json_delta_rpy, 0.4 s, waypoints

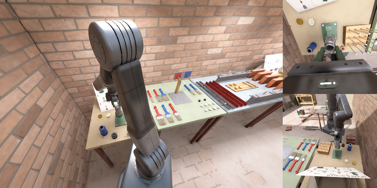R 358 292 227, 0 0 -100, 42 -91 0, 37. Base. Camera -87 17 768, 74 14 -66, 19 -98 0

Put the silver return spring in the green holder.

{"arm": {"position": {"x": 0.3, "y": -0.1, "z": -11.3}, "grip": 0.29}, "base": {"forward": -0.4, "left": -0.4, "turn_left": 0.0}}
